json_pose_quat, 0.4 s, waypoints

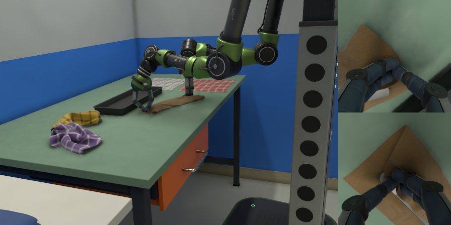R 475 -98 826, -2 3 -100, -56 83 4, 0, tips 0 -5 146, 12 5 148, -12 15 147. L 558 174 818, -3 -3 -100, 74 67 -4, 0, tips 0 5 145, 12 -3 147, -12 -8 147. Base. Camera -250 1322 1204, 49 -82 -28, -87 -50 -5
{"right": {"position": [0.475, -0.098, 0.826], "rotation": [0.004, 0.294, -0.956, -0.018], "gripper": 0.000, "thumb": [0.000, -0.005, 0.146], "index": [0.012, 0.005, 0.148], "middle": [-0.012, 0.015, 0.147]}, "left": {"position": [0.558, 0.174, 0.818], "rotation": [0.007, -0.408, -0.913, 0.020], "gripper": 0.000, "thumb": [0.000, 0.005, 0.145], "index": [0.012, -0.003, 0.147], "middle": [-0.012, -0.008, 0.147]}, "base": [0.000, 0.000, 0.000]}

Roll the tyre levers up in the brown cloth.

{"right": {"position": [0.474, -0.098, 0.823], "rotation": [0.005, 0.294, -0.956, -0.018], "thumb": [0.000, 0.001, 0.143], "index": [0.012, -0.003, 0.145], "middle": [-0.012, 0.008, 0.146]}, "left": {"position": [0.558, 0.175, 0.816], "rotation": [0.009, -0.408, -0.913, 0.020], "thumb": [0.000, -0.008, 0.138], "index": [0.012, 0.009, 0.141], "middle": [-0.012, 0.004, 0.142]}, "base": [0.000, 0.001, 0.000]}
